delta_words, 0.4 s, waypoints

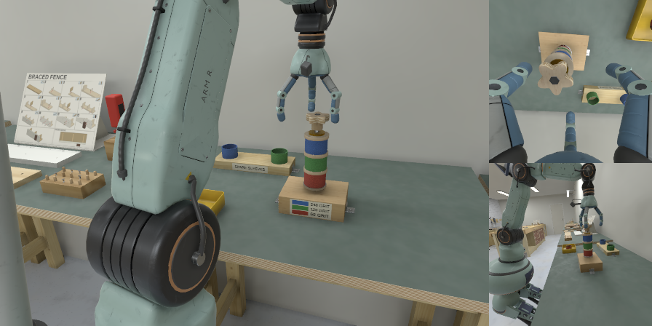R 145 216 786, -1 100 -1, -69 0 72, 121, tips 0 -71 145, 58 34 146, -58 33 147. Base. Camera 458, -2 40 92, 100 5 0

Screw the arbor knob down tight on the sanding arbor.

R left 30 near 2 tipaway 1 ccw 1 close 1t500503501i500500500m499501500 B500500500
